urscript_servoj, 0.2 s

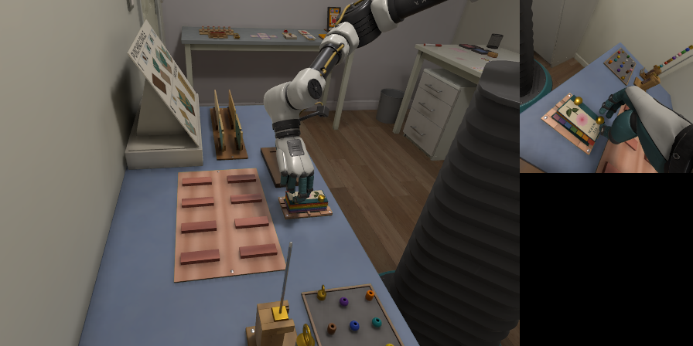R joints -21 60 96 93 -51 -65, 311 -432 825, 0 0 -100, 60 80 0, 16, tips 11 32 124, 25 62 126, 6 63 125, -10 40 58, -22 41 52. Torso joints 435. Base. Camera 892 -176 1310, -70 -44 -57, -56 82 5
servoj([-0.3588, 1.0534, 1.6710, 1.6276, -0.8875, -1.1369])
rq_move(212)
set_thumb([0.011, 0.032, 0.124])
set_index([0.025, 0.062, 0.126])
set_middle([0.006, 0.063, 0.125])
set_ring([-0.010, 0.040, 0.058])
set_little([-0.022, 0.041, 0.052])
set_torso([0.435])
set_base([0.000, 0.000, 0.0000])

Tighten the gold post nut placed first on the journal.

servoj([-0.3580, 1.0529, 1.6703, 1.6287, -0.8877, -1.1365])
rq_move(210)
set_thumb([0.013, 0.031, 0.125])
set_index([0.024, 0.063, 0.126])
set_middle([0.007, 0.063, 0.125])
set_ring([-0.010, 0.040, 0.063])
set_little([-0.021, 0.039, 0.056])
set_base([0.000, 0.000, -0.0002])
